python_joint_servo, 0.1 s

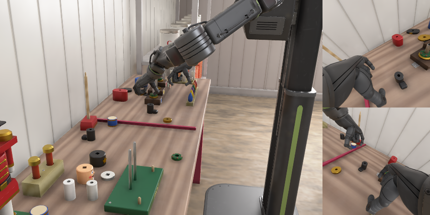R joints 36 48 -82 126 7 -61 92, 372 -63 106, -5 33 -94, 100 6 -3, 34, tips 13 7 93, 12 71 93, 5 37 62, -8 33 56, -18 33 50. L joints 55 43 -89 105 29 -51 86, 487 87 102, -9 -29 -95, -100 3 9, 37, tips 12 -6 95, 12 -73 95, 6 -37 62, -9 -34 55, -18 -33 50. Torso joints 765. Base. Camera 196 1318 507, 17 -92 -34, -98 -19 1
right.servo_j([0.622, 0.831, -1.440, 2.200, 0.126, -1.073, 1.611])
right.gripper.move(0.034)
right.move_thumb(0.013, 0.007, 0.093)
right.move_index(0.012, 0.071, 0.093)
right.move_middle(0.005, 0.037, 0.062)
right.move_ring(-0.008, 0.033, 0.056)
right.move_little(-0.018, 0.033, 0.050)
left.servo_j([0.957, 0.748, -1.556, 1.839, 0.498, -0.888, 1.493])
left.gripper.move(0.037)
left.move_thumb(0.012, -0.006, 0.095)
left.move_index(0.012, -0.073, 0.095)
left.move_middle(0.006, -0.037, 0.062)
left.move_ring(-0.009, -0.034, 0.055)
left.move_little(-0.018, -0.033, 0.050)
torso.move(0.765)
base.move(0.000, 0.000, 0.000)

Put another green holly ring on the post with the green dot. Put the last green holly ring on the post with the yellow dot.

right.servo_j([0.566, 0.775, -1.458, 2.121, 0.043, -1.031, 1.623])
right.move_thumb(0.012, 0.007, 0.093)
left.servo_j([0.958, 0.747, -1.556, 1.840, 0.500, -0.890, 1.492])
left.move_thumb(0.013, -0.006, 0.095)
